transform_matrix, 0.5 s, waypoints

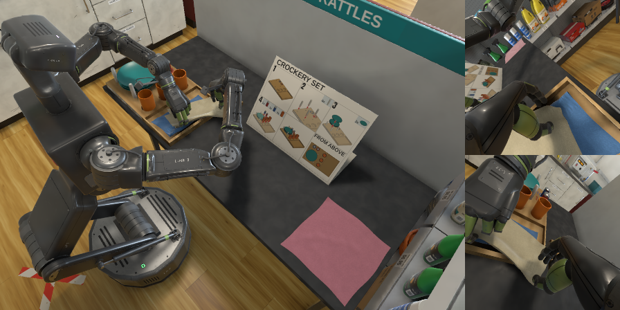R 529 -64 888, -1 0 -100, 22 98 0, 32, tips 15 23 124, 21 70 125, 4 70 126, -13 70 122, -27 73 109. L 370 -4 849, 1 -4 -100, 5 100 -4, 39, tips 15 -20 124, 23 -74 125, 6 -74 125, -10 -40 66, -21 -39 60. Base. Camera 18 -760 1753, 37 44 -82, 76 -65 0
right matrix: -0.976 0.219 -0.011 0.529 0.219 0.976 -0.002 -0.064 0.011 -0.005 -1.000 0.888; gripper: 0.032; thumb: 0.015 0.023 0.124; index: 0.021 0.070 0.125; middle: 0.004 0.070 0.126; ring: -0.013 0.070 0.122; little: -0.027 0.073 0.109
left matrix: -0.999 0.052 0.008 0.370 0.052 0.998 -0.039 -0.004 -0.010 -0.038 -0.999 0.849; gripper: 0.039; thumb: 0.015 -0.020 0.124; index: 0.023 -0.074 0.125; middle: 0.006 -0.074 0.125; ring: -0.010 -0.040 0.066; little: -0.021 -0.039 0.060
base: 0.000 0.000 0.000

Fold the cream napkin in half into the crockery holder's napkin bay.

right matrix: -0.976 0.219 -0.011 0.529 0.219 0.976 -0.002 -0.063 0.011 -0.005 -1.000 0.888; thumb: 0.015 0.022 0.124; middle: 0.004 0.069 0.125; ring: -0.013 0.071 0.122
left matrix: -0.999 0.053 0.000 0.368 0.053 0.998 -0.046 -0.006 -0.002 -0.046 -0.999 0.847; ring: -0.010 -0.040 0.067
